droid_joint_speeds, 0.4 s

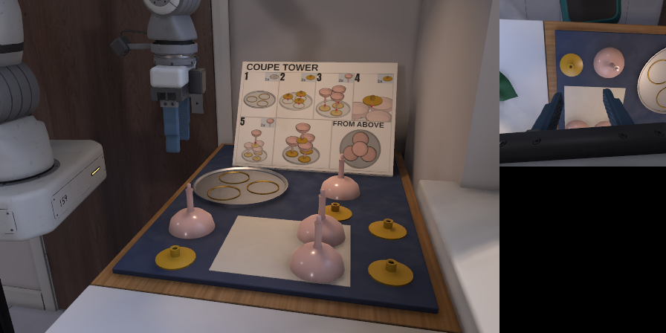R joints 16 8 126 0 48 -14, 421 -103 222, -4 1 -100, 3 100 0, 56. Torso joints 553. Camera 582 -761 422, -6 93 -35, 100 6 -2

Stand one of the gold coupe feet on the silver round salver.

[0.12, 0.52, -0.02, -0.05, -0.28, 0.11, 0.64, 0.000]
